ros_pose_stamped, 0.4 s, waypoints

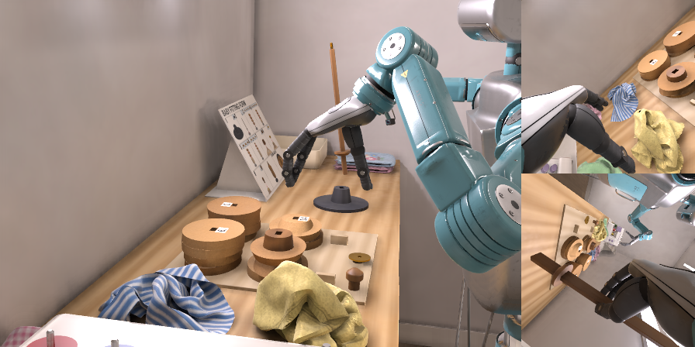R 458 -435 1036, 90 26 -36, -24 97 9, 15, tips 15 30 124, 21 60 125, 4 60 125. L 409 320 1052, 0 0 -100, -100 0 0, 96, tips 15 12 123, 21 -106 124, 4 -106 125. Base. Camera 313 1260 1289, 21 -95 -24, -98 -22 2
right_pose: {position: {x: 0.4584, y: -0.4350, z: 1.0360}, orientation: {x: -0.076, y: 0.823, z: 0.104, w: 0.554}}
right_gripper: {position: 0.0150}
right_thumb: {thumb_x: 0.0155, thumb_y: 0.0298, thumb_z: 0.1242}
right_index: {index_x: 0.0207, index_y: 0.0597, index_z: 0.1254}
right_middle: {middle_x: 0.0039, middle_y: 0.0599, middle_z: 0.1253}
left_pose: {position: {x: 0.4092, y: 0.3195, z: 1.0523}, orientation: {x: 0.707, y: -0.707, z: 0.000, w: 0.000}}
left_gripper: {position: 0.0960}
left_thumb: {thumb_x: 0.0152, thumb_y: 0.0120, thumb_z: 0.1231}
left_index: {index_x: 0.0212, index_y: -0.1057, index_z: 0.1242}
left_middle: {middle_x: 0.0041, middle_y: -0.1062, middle_z: 0.1253}
base: {forward: 0.0000, left: 0.0000, turn_left: 0.000}

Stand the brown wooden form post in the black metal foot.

right_pose: {position: {x: 0.4449, y: -0.4750, z: 1.0020}, orientation: {x: -0.121, y: 0.781, z: 0.101, w: 0.605}}
right_gripper: {position: 0.0004}
right_thumb: {thumb_x: 0.0164, thumb_y: 0.0452, thumb_z: 0.1196}
right_index: {index_x: 0.0201, index_y: 0.0503, index_z: 0.1216}
right_middle: {middle_x: 0.0041, middle_y: 0.0545, middle_z: 0.1231}
left_pose: {position: {x: 0.4092, y: 0.3195, z: 1.0522}, orientation: {x: 0.707, y: -0.707, z: 0.000, w: 0.000}}
